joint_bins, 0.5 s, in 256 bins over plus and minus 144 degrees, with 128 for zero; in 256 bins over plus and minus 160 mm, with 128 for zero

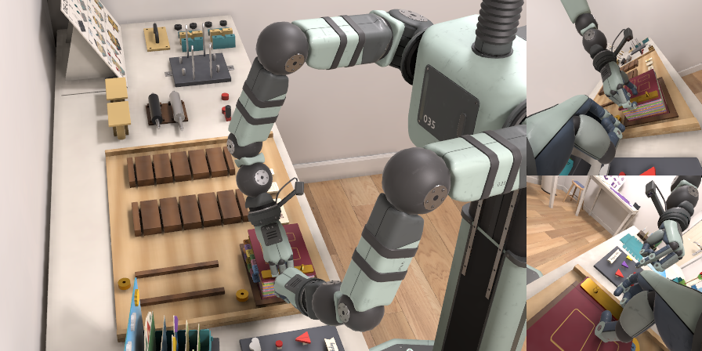R joints 108 -7 -12 102 -51 -2 -65, 395 -80 66, -20 4 -98, 25 97 -1, 18, tips 14 18 91, 14 60 92, 5 36 60, -8 35 53. L joints 105 0 -2 93 -56 -6 -60, 427 15 102, -21 -32 -93, -30 92 -25, 0, tips 18 -37 68, 14 -40 105, 5 -36 63, -8 -34 56. Torso joints 814. Base. Camera 905 812 1087, -36 -71 -60, -89 45 1

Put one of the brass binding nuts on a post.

132 128 128 131 127 126 129 58 128 128 128 128 128 128 128 128 128 128 127 129 128 128 128 128 128 128 128 0 128 128 128 128 128 128 128 128 128 128 128 128 128 128 128 128
